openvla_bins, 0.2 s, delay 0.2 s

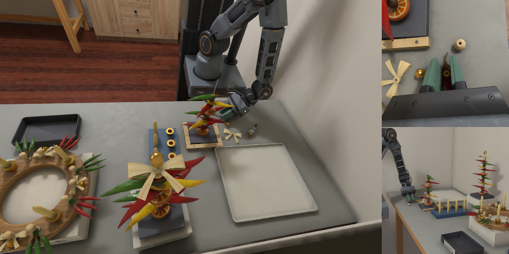R 152 -60 796, -77 52 38, -26 -78 57, 19. Base. Camera 1392, 13 -61 -78

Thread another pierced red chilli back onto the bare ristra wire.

128 124 123 128 128 128 41 128 128 128
